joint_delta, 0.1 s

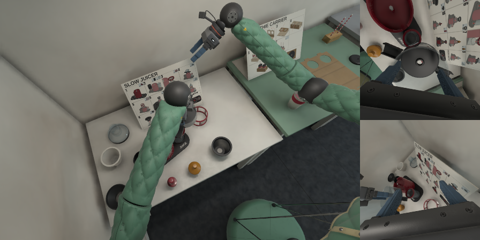R joints 51 20 -28 86 -108 84 -7, 943 -68 394, 23 71 -66, 74 -57 -36, 91. L joints 60 40 -60 108 -111 91 -75, 777 122 300, 15 -20 -97, 70 -67 25, 89. Torso joints 797. Base. Camera 454 346 972, 40 -25 -88, -61 -79 -5

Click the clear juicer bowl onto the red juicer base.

R500500500499500500500500 L510542515512526504455513 B500500500
